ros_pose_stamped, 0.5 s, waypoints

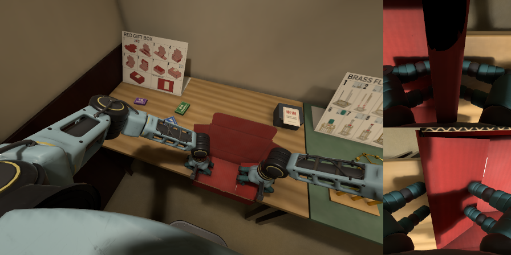R 390 -132 806, 1 7 -100, 1 100 7, 49, tips 19 -32 116, 19 33 116, -19 32 115, -19 -32 116. L 394 91 756, 0 0 -100, 0 100 0, 4, tips 19 10 107, 19 -10 106, -19 -10 106, -19 10 106. Base. Head 20 54. Camera 119 24 1474, 55 20 -81, 34 -94 0
right_pose: {position: {x: 0.3896, y: -0.1323, z: 0.8065}, orientation: {x: 0.005, y: 0.999, z: 0.037, w: 0.003}}
right_gripper: {position: 0.0487}
right_thumb: {thumb_x: 0.0190, thumb_y: -0.0319, thumb_z: 0.1157}
right_index: {index_x: 0.0186, index_y: 0.0330, index_z: 0.1163}
right_middle: {middle_x: -0.0186, middle_y: 0.0316, middle_z: 0.1152}
right_ring: {ring_x: -0.0186, ring_y: -0.0319, ring_z: 0.1159}
left_pose: {position: {x: 0.3938, y: 0.0909, z: 0.7556}, orientation: {x: 0.002, y: 1.000, z: 0.000, w: 0.001}}
left_gripper: {position: 0.0037}
left_thumb: {thumb_x: 0.0186, thumb_y: 0.0099, thumb_z: 0.1066}
left_index: {index_x: 0.0186, index_y: -0.0100, index_z: 0.1061}
left_middle: {middle_x: -0.0186, middle_y: -0.0099, middle_z: 0.1059}
left_ring: {ring_x: -0.0186, ring_y: 0.0100, ring_z: 0.1061}
base: {forward: 0.0000, left: 0.0000, turn_left: 0.000}
head: {pan: 0.349, tilt: 0.949}

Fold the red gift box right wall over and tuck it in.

right_pose: {position: {x: 0.3954, y: -0.1373, z: 0.7820}, orientation: {x: -0.003, y: 1.000, z: -0.004, w: 0.003}}
right_gripper: {position: 0.0353}
right_thumb: {thumb_x: 0.0188, thumb_y: -0.0242, thumb_z: 0.1105}
right_index: {index_x: 0.0186, index_y: 0.0250, index_z: 0.1117}
right_middle: {middle_x: -0.0186, middle_y: 0.0266, middle_z: 0.1137}
right_ring: {ring_x: -0.0186, ring_y: -0.0243, ring_z: 0.1111}
left_pose: {position: {x: 0.3930, y: 0.0932, z: 0.7489}, orientation: {x: 0.005, y: 1.000, z: 0.005, w: 0.000}}
left_gripper: {position: 0.0000}
left_thumb: {thumb_x: 0.0186, thumb_y: 0.0051, thumb_z: 0.1033}
left_index: {index_x: 0.0186, index_y: -0.0024, index_z: 0.1005}
left_middle: {middle_x: -0.0186, middle_y: -0.0029, middle_z: 0.1007}
left_ring: {ring_x: -0.0186, ring_y: 0.0017, ring_z: 0.1005}
